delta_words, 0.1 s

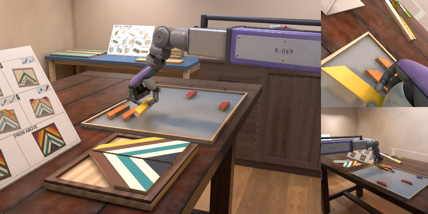R -47 334 1211, 22 98 -5, -94 22 24, 3, tips 18 29 106, 18 62 104, 7 32 74, -8 28 67, -17 31 58. Base. Camera 392, 0 27 96, 100 -1 0

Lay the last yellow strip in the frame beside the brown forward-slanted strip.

R left 15 up 1 near 69 ccw 6 tipright 1 close 3t500508495i502493496m500500497r500500497l500500499 B500500500
